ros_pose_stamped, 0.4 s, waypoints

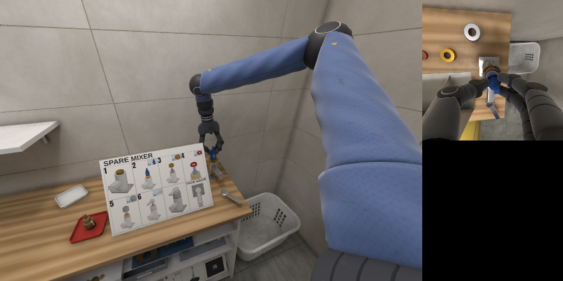R 754 -399 170, -5 -12 -99, -22 -97 13, 14, tips 0 -17 175, 15 19 177, -15 20 178. Base. Camera 135 -51 615, 77 -43 -48, -49 -87 0
pose: {position: {x: 0.7535, y: -0.3987, z: 0.1696}, orientation: {x: 0.992, y: -0.113, z: -0.016, w: 0.062}}
gripper: {position: 0.0144}
thumb: {thumb_x: 0.0000, thumb_y: -0.0175, thumb_z: 0.1753}
index: {index_x: 0.0152, index_y: 0.0189, index_z: 0.1775}
middle: {middle_x: -0.0152, middle_y: 0.0198, middle_z: 0.1777}
base: {forward: 0.0000, left: 0.0000, turn_left: 0.000}

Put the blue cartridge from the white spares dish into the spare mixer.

pose: {position: {x: 0.7543, y: -0.3983, z: 0.1658}, orientation: {x: 0.992, y: -0.113, z: -0.016, w: 0.062}}
gripper: {position: 0.0000}
thumb: {thumb_x: 0.0000, thumb_y: -0.0133, thumb_z: 0.1736}
index: {index_x: 0.0152, index_y: 0.0145, index_z: 0.1757}
middle: {middle_x: -0.0152, middle_y: 0.0161, middle_z: 0.1765}
